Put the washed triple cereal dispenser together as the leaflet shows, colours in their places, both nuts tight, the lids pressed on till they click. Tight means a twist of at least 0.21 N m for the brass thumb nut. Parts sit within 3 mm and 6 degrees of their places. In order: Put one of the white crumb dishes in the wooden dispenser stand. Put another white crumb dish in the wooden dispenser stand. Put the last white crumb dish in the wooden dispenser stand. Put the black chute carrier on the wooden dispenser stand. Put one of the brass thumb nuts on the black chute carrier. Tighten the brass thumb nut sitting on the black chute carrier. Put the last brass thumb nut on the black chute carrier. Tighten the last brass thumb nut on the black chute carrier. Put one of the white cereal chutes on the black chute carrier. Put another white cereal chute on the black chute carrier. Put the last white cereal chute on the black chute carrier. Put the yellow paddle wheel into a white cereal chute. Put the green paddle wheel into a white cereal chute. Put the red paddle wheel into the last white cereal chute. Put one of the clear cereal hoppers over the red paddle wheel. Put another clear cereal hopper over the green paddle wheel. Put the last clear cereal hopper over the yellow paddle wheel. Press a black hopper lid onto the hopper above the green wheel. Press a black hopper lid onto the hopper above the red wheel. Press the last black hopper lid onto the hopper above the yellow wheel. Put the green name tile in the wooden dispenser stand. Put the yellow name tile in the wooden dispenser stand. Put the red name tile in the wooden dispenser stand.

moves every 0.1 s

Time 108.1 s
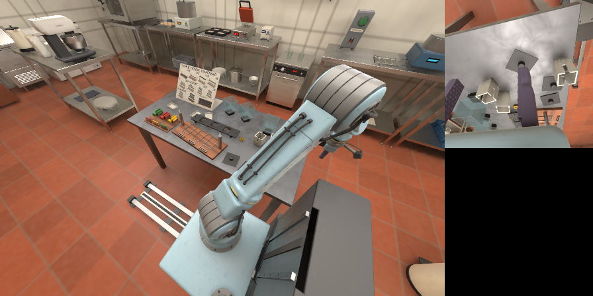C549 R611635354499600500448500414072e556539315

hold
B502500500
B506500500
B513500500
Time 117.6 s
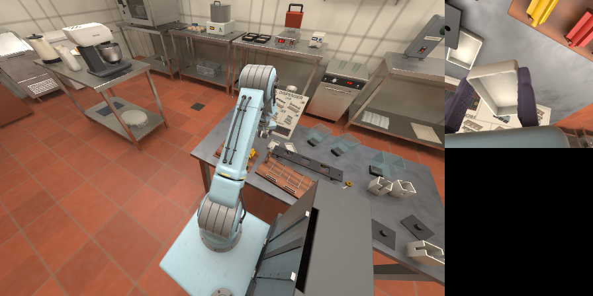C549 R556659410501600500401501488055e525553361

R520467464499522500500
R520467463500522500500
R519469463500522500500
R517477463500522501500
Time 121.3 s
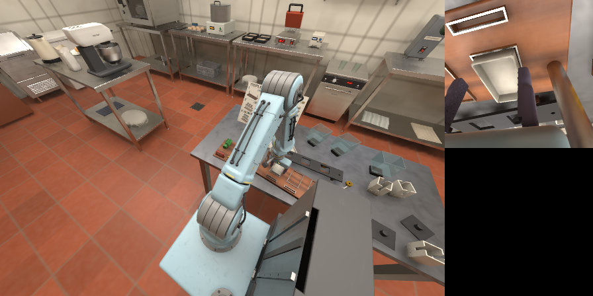C549 R571679371500600500424500565066e542555354

R504481507500512500500
R506482512500519500500
R508479514500525500500
R508478516500528500500
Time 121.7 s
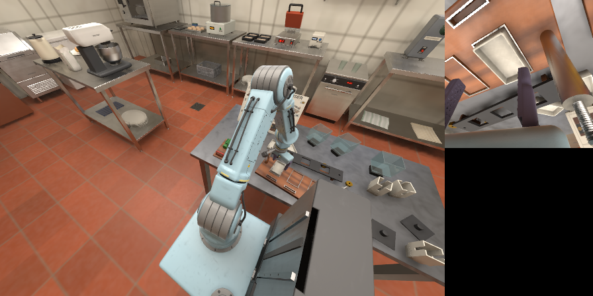C549 R573670376500600500447500585070e534551355

R508479517500529500500
R508481518500529500500
R508483518500529500500
R509485517500528500500
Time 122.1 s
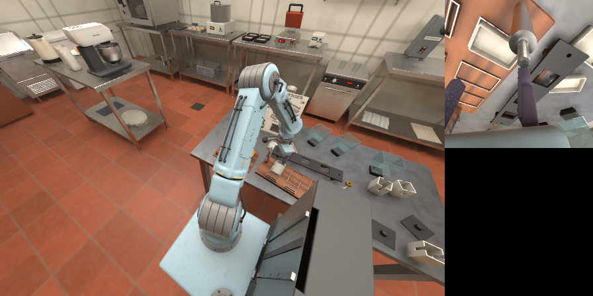C549 R577662384500600499489501599070e526552359

R509486517500529500500
R509486517501529500500
R509485517501528500500
R509485517500529500500
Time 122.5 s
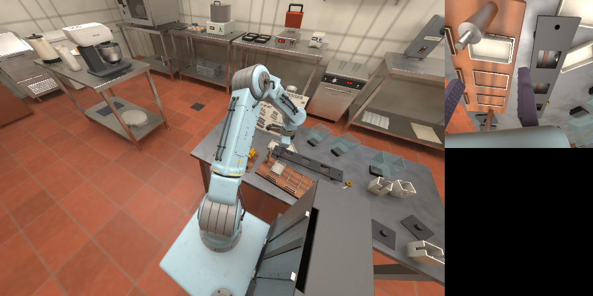C549 R581656391500600500532500595070e521555364

R508486517500529500500
R508487517500528500500
R508490516500528500500
R509499517500529500500
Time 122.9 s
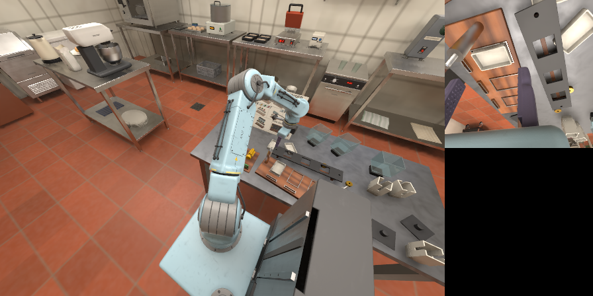C549 R584651399500600500569501572070e518561369

R509509517501529500500
R509517517501529500500
R508522517500529500500
R508524517500529500500
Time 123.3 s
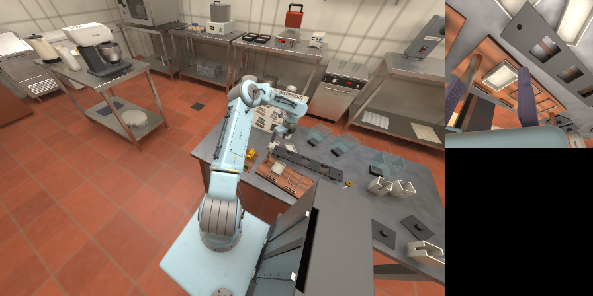C549 R588659406499600500593501536070e519573376

R509525517500529499500
R509524517501529499500
R509525517501529500500
R509524517501529500500
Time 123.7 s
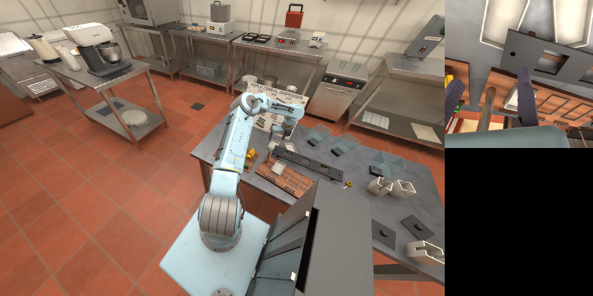C549 R592669413500600500600500492070e522588381

R509525517500528500500
R508524517500528499500
R509523516501528499500
R507520514501523500500
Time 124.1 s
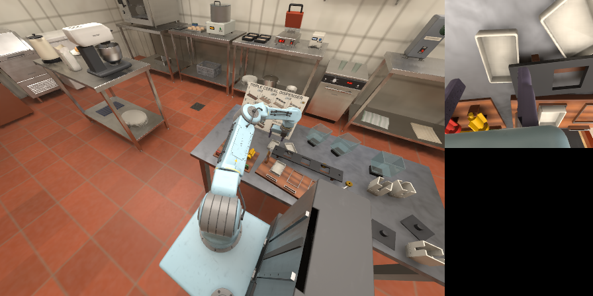C549 R595679421500600500588500452070e526603383

R506515510500518500500
R504509506500511500500
R502504502
R501500501501501500500
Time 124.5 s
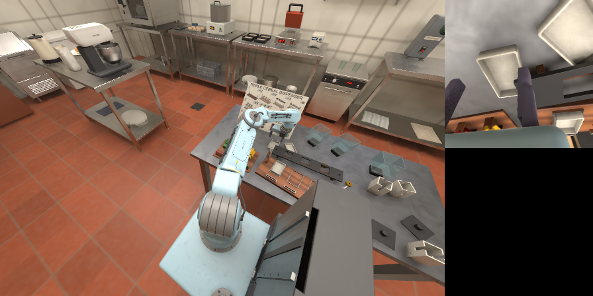C549 R596683423500600500580500441070e529609383

hold
R500500500
R500506499
R501515498
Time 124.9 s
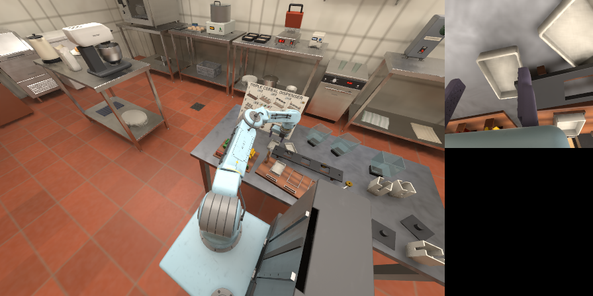C549 R596684423500600500580500440070e529610383

R501521498
R499520500
R498513501
hold
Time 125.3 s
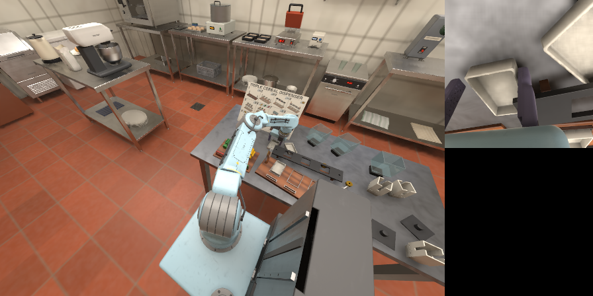C549 R596692423500600500580500440070e530615383

hold
R500499500501500499460
R500500500501500499460
R500500500500500500460
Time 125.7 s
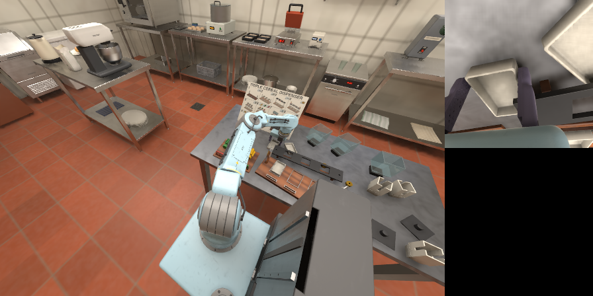C549 R596692423500600501580500440057e529614383

R500500500499500500460
R500500500500500500490
R500500500500500500490
R500500500500500500490
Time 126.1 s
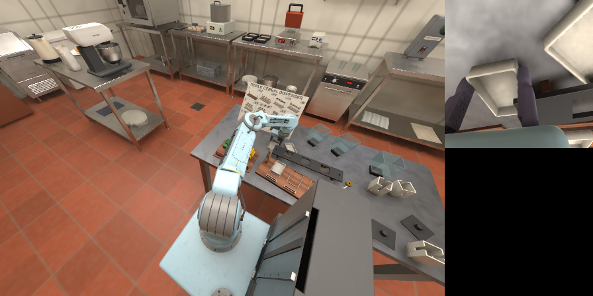C549 R596692423500600501580500440055e529614383

hold
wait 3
R497500502
R493500504
R491500506
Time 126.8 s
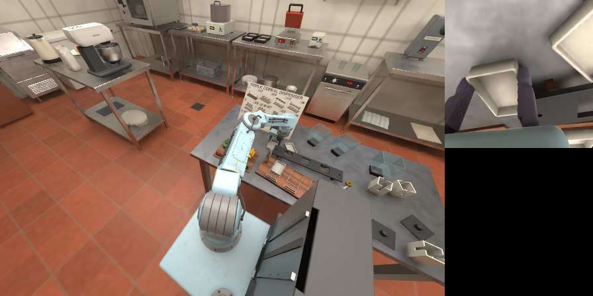C549 R594692424500600501580500440055e528614384

R492500505
R492501505
R491500505
R492497504
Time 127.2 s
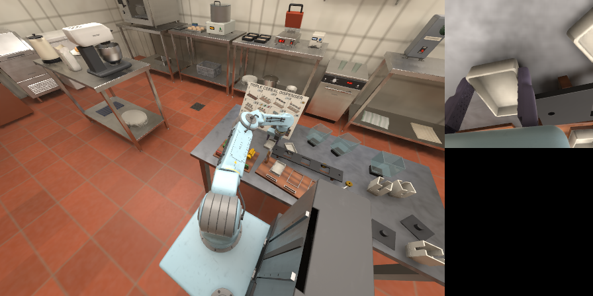C549 R590692426500600501580500440055e525614384

R495493503
R498485501
R500480500
R501480498500498501500
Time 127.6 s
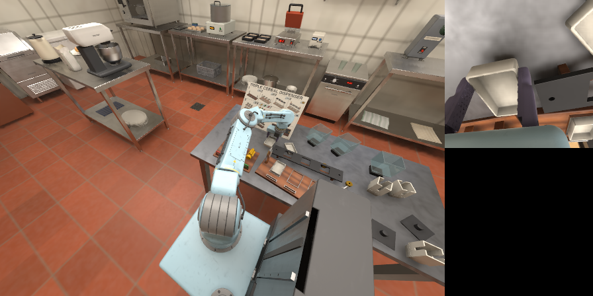C549 R590685426500600501580500441055e523610385

R502484494499494501500
R503489487499488500500e497489500
R504492481500481500500
R506493476500476500500
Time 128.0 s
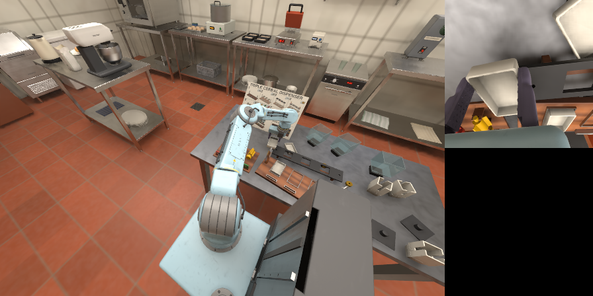C549 R591680420500600501592500460055e523604384

R508492473500473500500
R508492471500472500500
R507492471500472500500
R507494471499472500500
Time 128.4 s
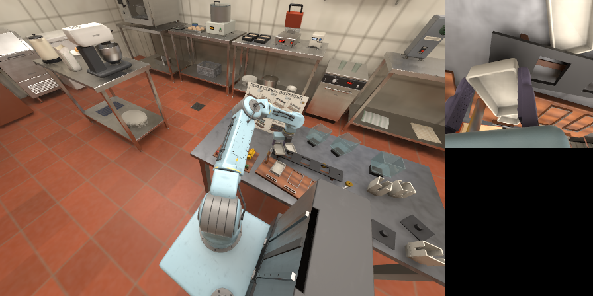C549 R595677408500600501600500501055e525593382

R508496471499472500500
R508498471499472500500
R507499471500472501500
R507500472500471501500
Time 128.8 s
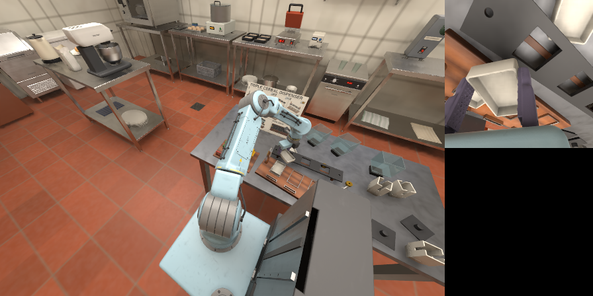C549 R598676395499600501590500543055e530584377

R508500472500472500500
R507500471500472500500
R507499470499471500500
R508500471499471500500
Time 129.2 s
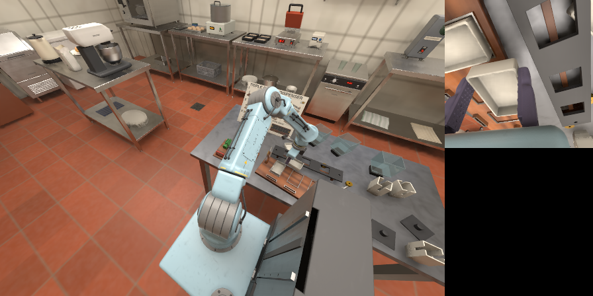C549 R601676382499600501564500577055e537576371

R507502472500472500500
R507503471500472500500
R507503471500472500500
R508503472500472500500
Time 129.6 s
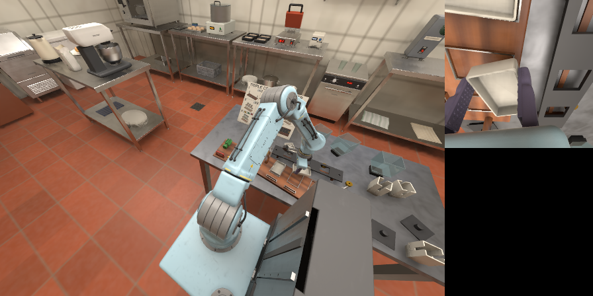C549 R604678370499600501526500597055e546570362

R508503471499471500500
R507504471499471500500
R507504472500472500500
R507504471500472500500
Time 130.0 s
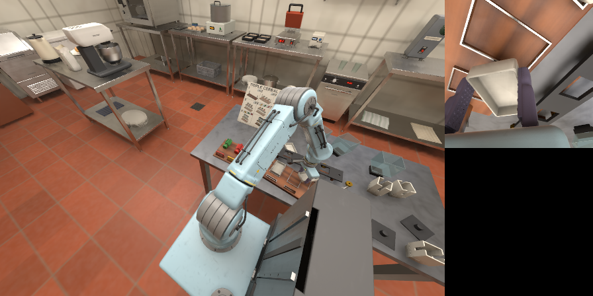C549 R608679357499600500482500598055e556566352

R508504470500472500500
R507503471500472500500
R507503471500472500500
R507504472499473500500
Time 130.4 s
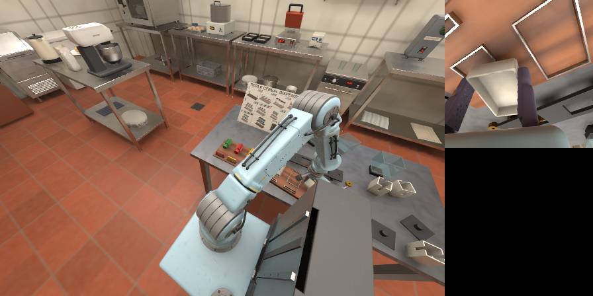C549 R611681345499600500443500582055e565563341

R507504474499475500500
R505502479500480500500
R504501485500485500500
R502501493500492500500
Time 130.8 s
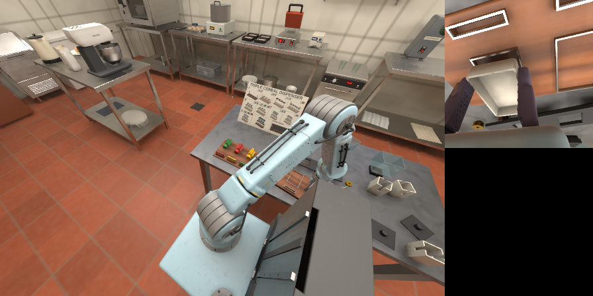C549 R613682337499600499423500564055e570562332

hold
hold
hold
R501505501
R502509502501500500500
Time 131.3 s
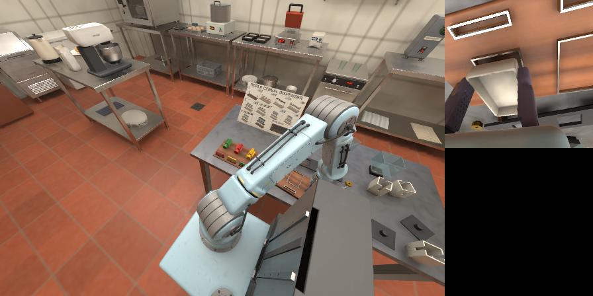C549 R613683337499600499422500563055e571563332

R502509501
R501507500
R500506500
R500506500
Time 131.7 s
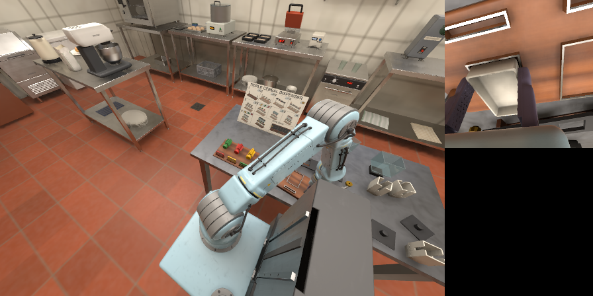C549 R614687337499600500422499563055e573565331

hold
hold
R500502500500500500515
R500502500500500500511
